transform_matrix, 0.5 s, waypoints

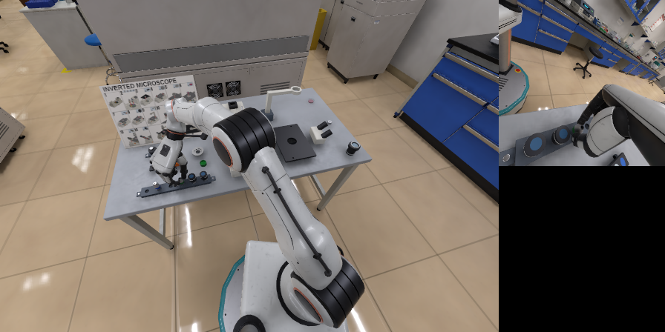R 409 498 768, 0 -1 -100, -90 43 0, 6, tips 21 45 176, 22 84 178, 9 62 96, -14 58 85, -30 57 76. Base. Camera 15 165 1434, 59 5 -80, 9 -100 0
matrix: -0.430 -0.903 -0.004 0.409 -0.903 0.430 -0.005 0.498 0.007 0.001 -1.000 0.768; gripper: 0.006; thumb: 0.021 0.045 0.176; index: 0.022 0.084 0.178; middle: 0.009 0.062 0.096; ring: -0.014 0.058 0.085; little: -0.030 0.057 0.076
base: 0.000 0.000 0.000

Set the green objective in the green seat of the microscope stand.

matrix: -0.460 -0.888 -0.005 0.426 -0.888 0.460 -0.006 0.492 0.008 0.001 -1.000 0.823; gripper: 0.000; thumb: 0.022 0.059 0.173; index: 0.024 0.071 0.173; middle: 0.009 0.063 0.090; ring: -0.014 0.059 0.081; little: -0.030 0.058 0.073
